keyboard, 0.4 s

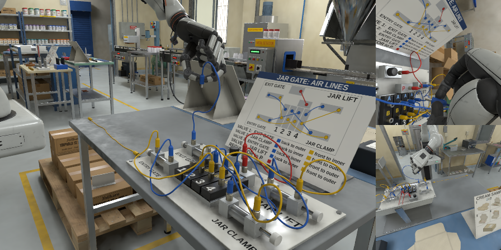R 44 128 853, -8 80 -60, 99 0 -13, 0, tips 25 52 154, 26 78 157, 9 64 89, -14 61 79, -31 60 72. Base. Camera 390, 1 29 96, 100 -2 0

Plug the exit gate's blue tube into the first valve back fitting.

> d11 f68 s61 k10 j2
